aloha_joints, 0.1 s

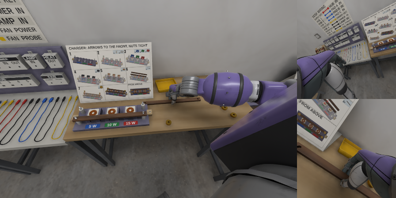R joints 31 74 -31 118 27 -64 75, 435 -377 16, -1 0 -100, 90 -44 0, 19, tips 15 29 125, 24 63 126, 7 63 126, -10 40 66. L joints 125 116 -46 138 112 -95 27, 240 360 378, 0 0 -100, -100 0 0, 96, tips 15 12 123, 21 -106 124, 4 -106 125, -13 -107 122. Torso joints 442. Base. Head -32 49. Camera 148 -41 503, 56 -35 -75, -53 -85 0
[2.190, 2.019, -0.805, 2.407, 1.958, -1.652, 0.479, 1.00, 0.015, 0.012, 0.123, 0.021, -0.106, 0.124, 0.004, -0.106, 0.125, -0.013, -0.107, 0.122, 0.532, 1.287, -0.536, 2.062, 0.470, -1.111, 1.314, 0.20, 0.015, 0.029, 0.125, 0.024, 0.063, 0.126, 0.007, 0.063, 0.126, -0.010, 0.040, 0.066, 0.442, 0.000, 0.000, 0.000, -0.554, 0.850]

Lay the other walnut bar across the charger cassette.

[2.190, 2.018, -0.804, 2.407, 1.958, -1.652, 0.479, 1.00, 0.015, 0.012, 0.123, 0.021, -0.106, 0.124, 0.004, -0.106, 0.125, -0.013, -0.107, 0.122, 0.532, 1.285, -0.537, 2.059, 0.469, -1.110, 1.313, 0.03, 0.016, 0.045, 0.119, 0.023, 0.056, 0.123, 0.006, 0.057, 0.122, -0.010, 0.040, 0.063, 0.442, 0.000, 0.000, 0.000, -0.552, 0.848]
